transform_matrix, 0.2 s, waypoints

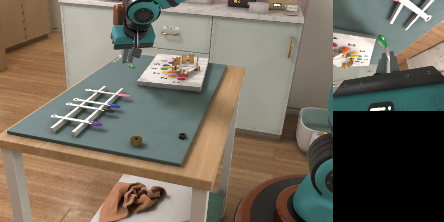R 678 -67 827, 39 -45 -80, 76 65 0, 9. Camera 254 881 1138, 27 -87 -42, -95 -31 4
matrix: -0.519 0.761 0.389 0.678 0.613 0.648 -0.451 -0.067 -0.595 0.004 -0.803 0.827; gripper: 0.009

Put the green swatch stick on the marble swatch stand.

matrix: -0.279 0.939 0.201 0.660 0.753 0.344 -0.561 -0.096 -0.596 -0.006 -0.803 0.829; gripper: 0.007
